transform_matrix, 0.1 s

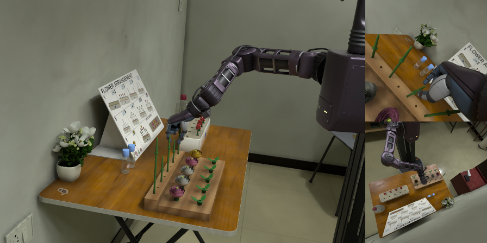R 564 -135 124, 8 0 -100, 100 -3 8, 9, tips 13 24 105, 13 54 105, 5 36 62, -8 34 55, -18 33 50. Base. Camera 559 1144 616, -1 -95 -31, -100 -1 7
matrix: 0.026 0.996 0.081 0.564 1.000 -0.026 0.003 -0.135 0.005 0.081 -0.997 0.124; gripper: 0.009; thumb: 0.013 0.024 0.105; index: 0.013 0.054 0.105; middle: 0.005 0.036 0.062; ring: -0.008 0.034 0.055; little: -0.018 0.033 0.050
base: 0.000 0.000 0.000

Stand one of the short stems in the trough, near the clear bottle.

matrix: 0.026 0.996 0.082 0.565 1.000 -0.026 0.003 -0.135 0.005 0.082 -0.997 0.122; thumb: 0.012 0.024 0.104; index: 0.012 0.055 0.105; ring: -0.009 0.034 0.055; little: -0.017 0.033 0.050
